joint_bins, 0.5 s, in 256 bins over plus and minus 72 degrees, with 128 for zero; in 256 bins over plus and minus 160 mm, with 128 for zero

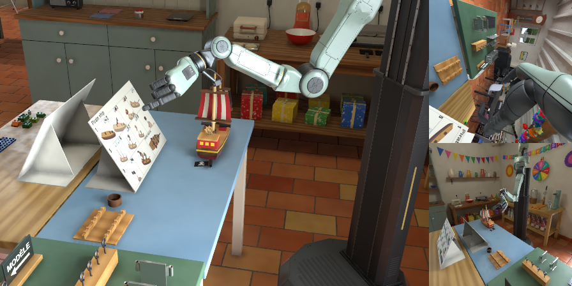R joints 10 21 96 26 -56 -95, 799 -62 385, 76 -40 -51, 46 89 0, 83, tips 20 -13 147, 20 125 148, 8 52 90, -13 48 80. Torso joints 805. Base. Camera 1113 1352 963, -31 -84 -45, -94 34 1

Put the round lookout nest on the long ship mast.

128 128 128 128 128 128 183 128 128 128 128 128 128 128 128 128 128 128 128 96 128 128 128
